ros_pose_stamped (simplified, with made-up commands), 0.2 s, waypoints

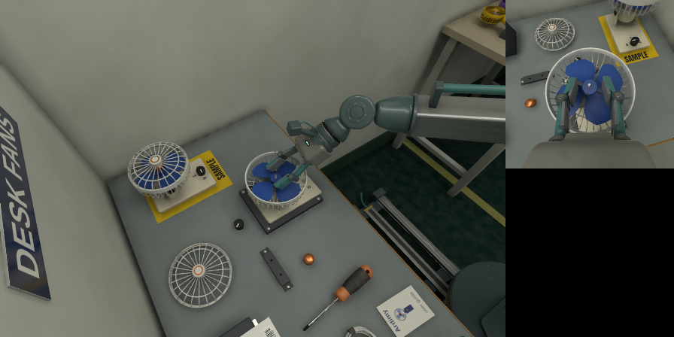R 659 655 927, 17 74 -64, 97 -23 0, 43. Base. Camera 340 892 1518, 51 -27 -82, -52 -85 -4
pose: {position: {x: 0.6586, y: 0.6546, z: 0.9270}, orientation: {x: -0.710, y: -0.564, z: -0.330, w: 0.262}}
gripper: {position: 0.0428}
base: {forward: 0.0000, left: 0.0000, turn_left: 0.000}

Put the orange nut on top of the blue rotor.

pose: {position: {x: 0.6586, y: 0.6546, z: 0.9320}, orientation: {x: -0.710, y: -0.564, z: -0.330, w: 0.262}}
base: {forward: 0.0002, left: 0.0000, turn_left: 0.000}
